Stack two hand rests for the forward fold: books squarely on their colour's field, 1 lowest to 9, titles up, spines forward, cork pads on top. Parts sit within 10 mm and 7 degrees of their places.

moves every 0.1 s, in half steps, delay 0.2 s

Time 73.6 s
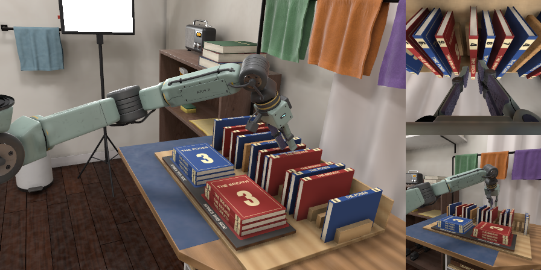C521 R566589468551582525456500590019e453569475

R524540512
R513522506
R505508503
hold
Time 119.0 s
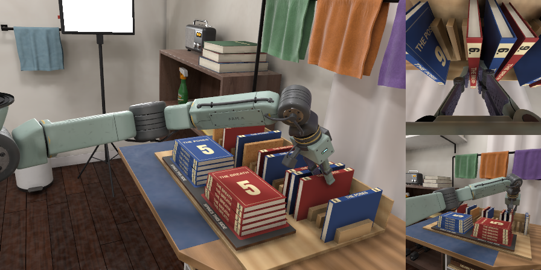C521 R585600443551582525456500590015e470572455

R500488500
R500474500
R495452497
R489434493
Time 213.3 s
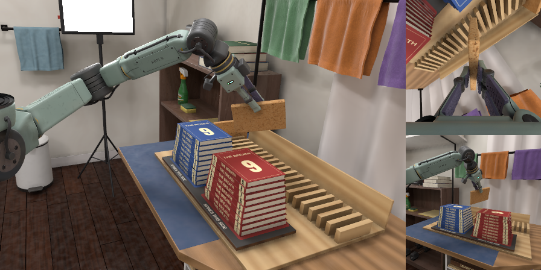C521 R540563476566571524510460591014e423558491

R478500457518526494500
R476504457518526494500e468506510
R477508455518526494500
R477512455518526494500
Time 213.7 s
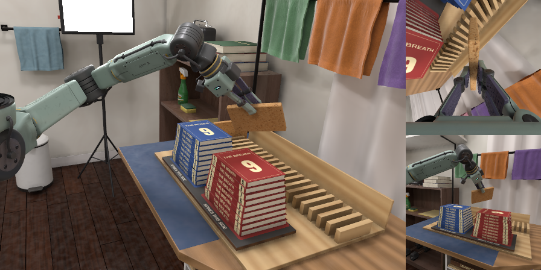C521 R535563467574565520525447581014e417560493

R479514453518528494500
R480514451518528494500
R480514449518528494500
R480516449520530493500
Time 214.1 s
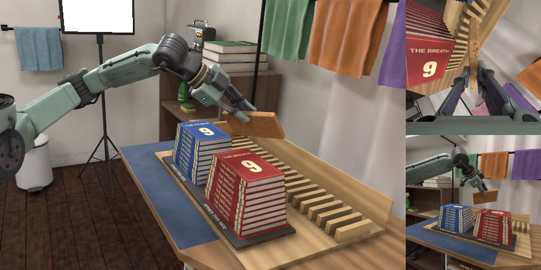C521 R530565456580559513537435566014e412564494

R483516448521532491500
R483516448521532491500e480518505
R484514450522530494500
R485512457520530493500
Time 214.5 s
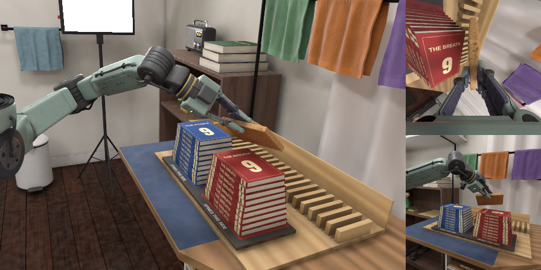C521 R526569445585552503546423545014e408568496

R486510465518526494500
R492510477512518495500
R495512486507510498500
R499514496
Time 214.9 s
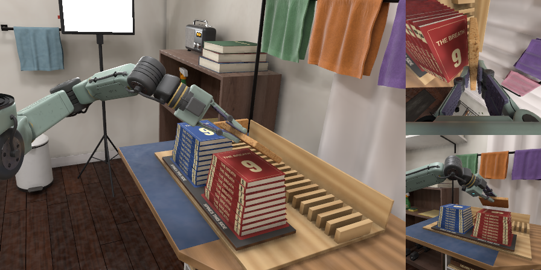C521 R524571437587549494549416525014e405571496

R500510500
hold
hold
hold
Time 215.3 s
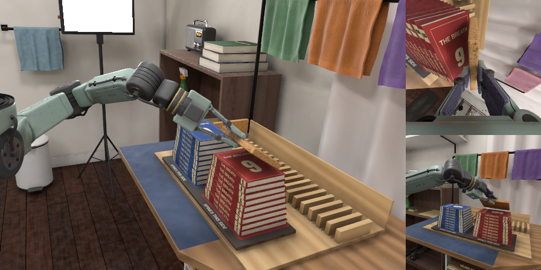C521 R524573437587549493549416523014e405572496

R500512500
R500524500500500500519
R500520500
hold
hold
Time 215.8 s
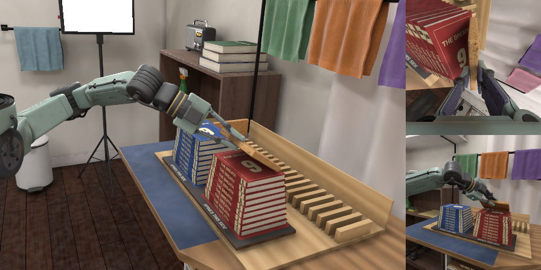C521 R524577437587549493549416523018e405575496

hold
hold
R500500500
R496508499497500505500
R491518496495500511500
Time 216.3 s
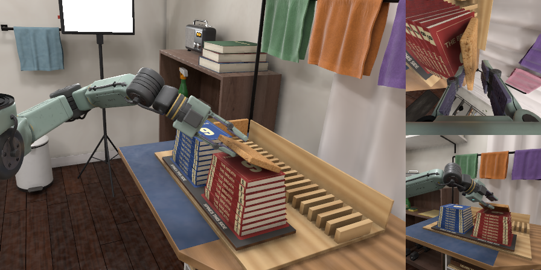C521 R524577437587549493549416523033e405575496

R489522495494500513500e498488499
R487524494495500511500
R481522493496500507500
R476518488
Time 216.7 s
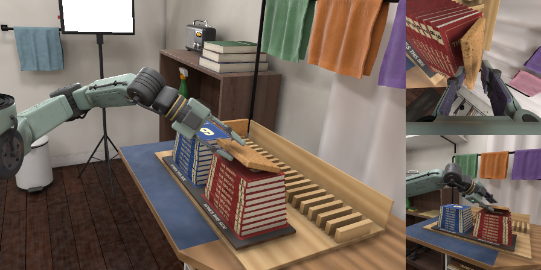C521 R522580436583555492555421526033e404574496

R480514480
R491508479
R514500493
R529492508
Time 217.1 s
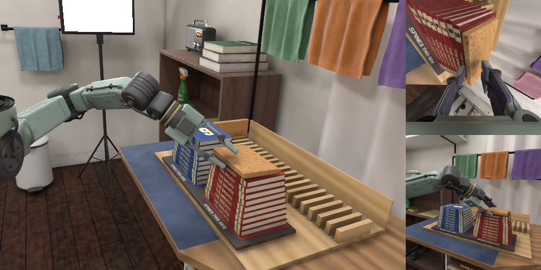C521 R518584433582556491556422527033e403575497

R517488507
R496484501500498500500
R485478509496492501500
R487474526489486503500
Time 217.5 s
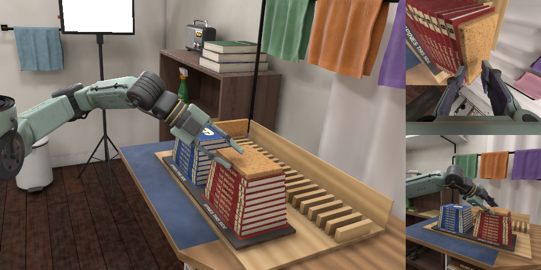C521 R521582433582556491557422527033e406573496

R492476545484482504500e479494503
R496478561482476504490e472496505
R499484574481472503500e475498502
R503490583479470503500e475506502
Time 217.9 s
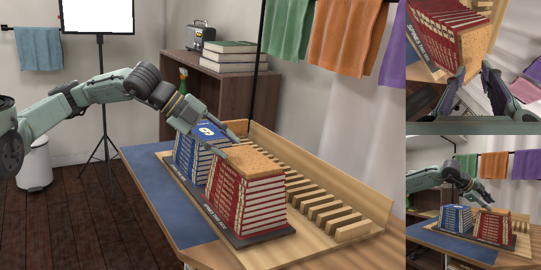C521 R519577440582558495554426540033e401572497

R507492591479468503500
R508496595480468505500
R508500601478466505500
R508506601479468503500e490504499
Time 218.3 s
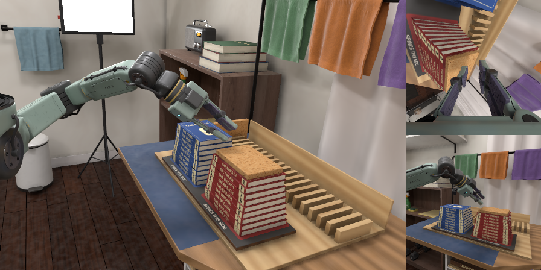C521 R519575459580560504544436563023e397574497

R509510608478466505500
R508510610478466505500
R509512606481468503500
R509516608481468503500e506502502
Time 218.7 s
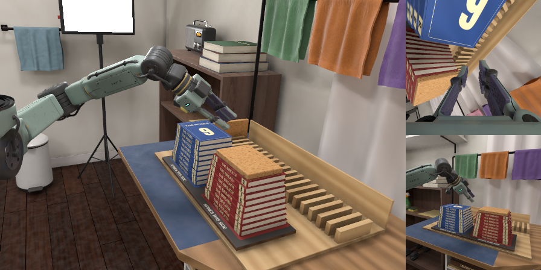C521 R521576482576564513528450582023e396575497

R508520610478468505500e510500501
R507522605479468503500e515500500
R506524603481468503500e520502501
R505524605480468505500e525498500
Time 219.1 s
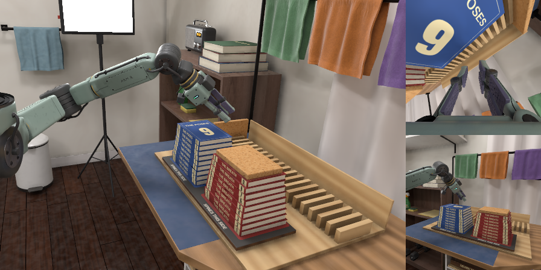C521 R523580505570569519509465593023e398576497

R503524604478466505500e532496498
R503526598479466503500
R505526592481468503500
R505524584481470503500
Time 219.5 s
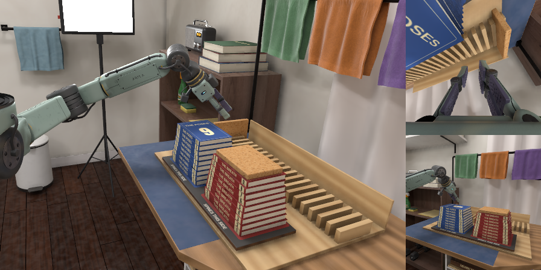C521 R523585528562575523486481597023e405576496

R503520575481470503500
R502520563482472504500e540482490
R503514544489478503500e529478491
R503508530493486502500e525490492
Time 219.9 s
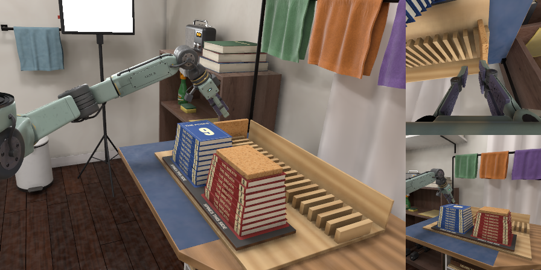C521 R524591546555580524465496594023e415573495

R504506516496492501500e516500494
R507508506e505498497
R506506502
hold
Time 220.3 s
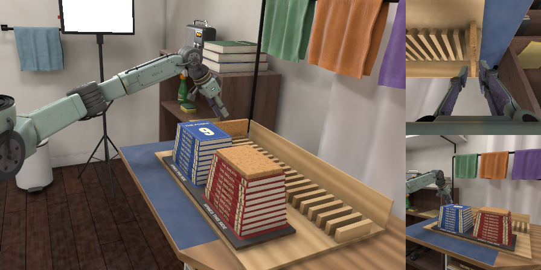C521 R524593551552582524457501590023e419571494

hold
hold
R505508503
R513520507
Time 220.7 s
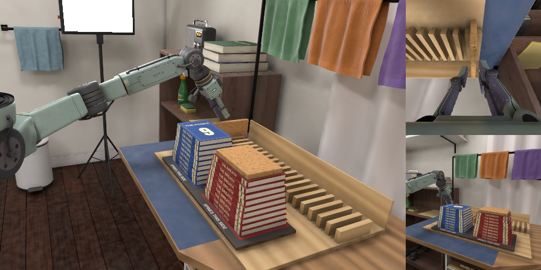C521 R525594551552582525457500590023e419571494

R524538511
R532546513
R524540511
R514522508
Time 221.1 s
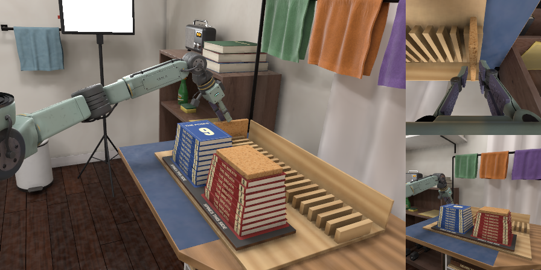C521 R529601554551582524457500590023e424574492

hold
R502502501
hold
R500500500501500498483
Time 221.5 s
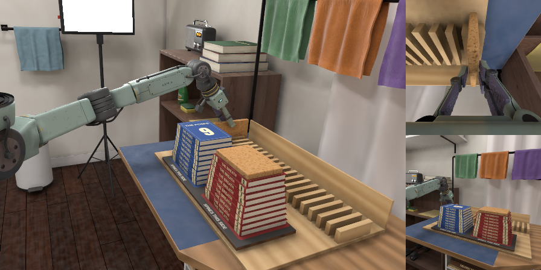C521 R531604554551582525457500590023e426575491

hold
hold
hold
hold
hold
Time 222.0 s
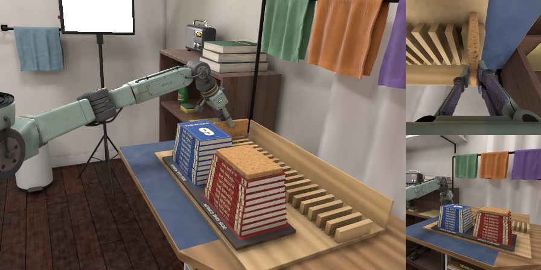C521 R531604555552582525457500590015e426575491

R500498500
R500488500
R498474499
R493454496
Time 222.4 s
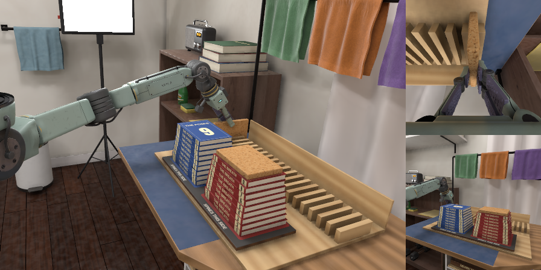C521 R531604555552582525457500590014e426575491

R486436492
R473420487
R461418482e463462509
R463428474506508500500
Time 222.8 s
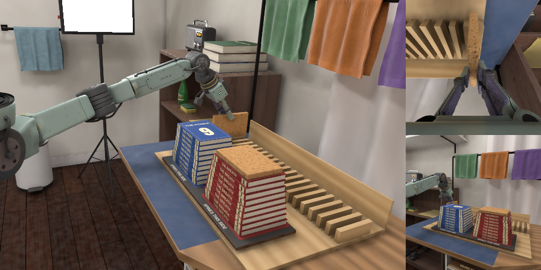C521 R529593553552582525457500590014e424570492

R471448470513518497500
R478464465518526494500
R481474464519530492500
R483480462519530492500
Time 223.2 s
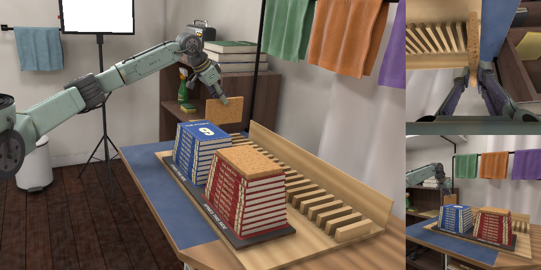C521 R522579547556579526464494593014e412567495

R485480461520530493500
R485484461520530493500e451520506
R484484460520530493500e457518505
R484484460519528492500e458516503
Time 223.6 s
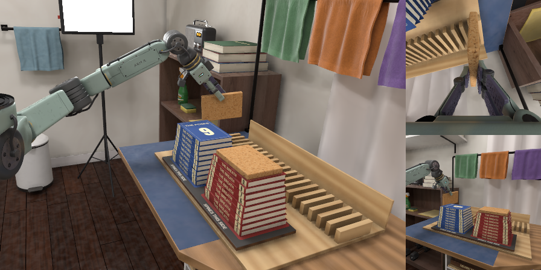C521 R518574539565572525485481597014e401572497

R483482462519528492500e464520503
R483484462518528494500e467520501
R483486462518528494500
R483488464519526492500
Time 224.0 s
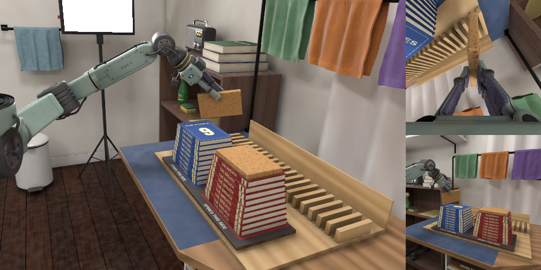C521 R515570531574564520504466594014e393576497

R481488464519526492500
R481492462519528492500
R483492462519528492500
R483496462518528494500
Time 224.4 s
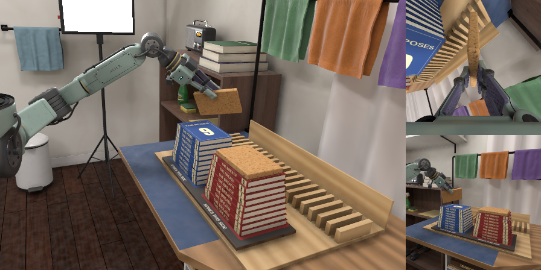C521 R511568523580558514520452586014e387581497

R481500462518528494500
R479500461520528493500e477528494
R479502461520528493500e475526493
R480506458519528492500e479530492
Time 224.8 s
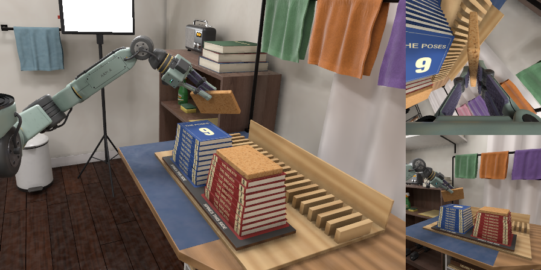C521 R507567514585553505533440572014e382588495

R478510457519528492500
R479510455520530493500
R477510455522532494500
R478512457520532493500
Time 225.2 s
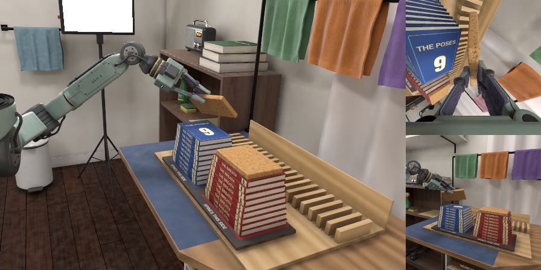C521 R502568505588548494543428554014e378595493

R480512459520530493500
R484510467519526492500
R488508476514520495500e495514495
R494512490507510498500e495508497
